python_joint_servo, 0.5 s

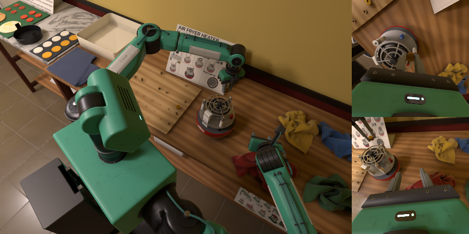R joints 69 69 -68 132 54 -51 39, 568 -217 1100, 69 42 -59, 52 -85 0, 52. L joints 103 17 -104 74 105 -85 121, 685 62 1076, 0 1 -100, 92 -40 -1, 23. Torso joints 676. Base. Camera -10 -323 1887, 40 43 -81, 74 -67 1
right.servo_j([1.196, 1.196, -1.182, 2.297, 0.947, -0.893, 0.689])
right.gripper.move(0.052)
left.servo_j([1.799, 0.299, -1.814, 1.285, 1.826, -1.476, 2.110])
left.gripper.move(0.023)
torso.move(0.676)
base.move(0.000, 0.000, 0.000)

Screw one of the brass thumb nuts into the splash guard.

right.servo_j([1.196, 1.197, -1.181, 2.298, 0.949, -0.892, 0.688])
left.servo_j([1.759, 0.220, -1.814, 1.191, 1.810, -1.459, 2.172])
left.gripper.move(0.000)
